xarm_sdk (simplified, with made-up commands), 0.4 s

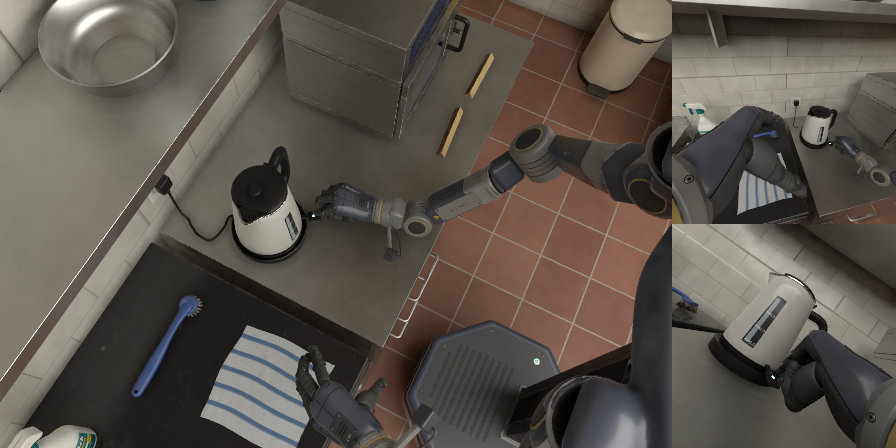R 644 -75 50, 75 22 -63, 60 17 78, 0, tips 21 44 80, 17 48 125, 6 43 74, -10 40 67, -22 39 60. L 396 267 409, 21 -63 -75, -98 -11 -18, 96, tips 15 12 123, 21 -106 124, 4 -106 125, -13 -107 122, -28 -104 102. Camera 342 396 1331, 18 -34 -92, -88 -47 0
right.set_servo_cartesian([644.3, -75.3, 50.3, 128.8, -0.1, 106.3])
right.set_gripper_position(0)
right.move_thumb(21.2, 44.1, 80.3)
right.move_index(17.2, 47.9, 124.6)
right.move_middle(5.9, 43.3, 74.5)
right.move_ring(-9.9, 39.7, 66.7)
right.move_little(-22.3, 39.1, 59.6)
left.set_servo_cartesian([395.5, 267.5, 409.0, -166.2, -39.5, -92.2])
left.set_gripper_position(850)
left.move_thumb(15.0, 12.0, 123.1)
left.move_index(21.1, -105.6, 124.2)
left.move_middle(4.0, -106.2, 125.3)
left.move_ring(-12.6, -106.9, 121.5)
left.move_little(-28.2, -104.4, 102.2)

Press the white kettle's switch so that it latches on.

right.set_servo_cartesian([598.0, -89.6, 115.2, 126.7, 0.0, 106.3])
right.move_thumb(21.2, 44.2, 80.3)
right.move_index(17.1, 47.2, 124.5)
right.move_middle(5.9, 43.3, 74.4)
right.move_ring(-9.9, 39.7, 66.6)
right.move_little(-22.3, 39.1, 59.5)
left.set_servo_cartesian([394.5, 266.7, 409.7, -166.1, -39.4, -92.3])
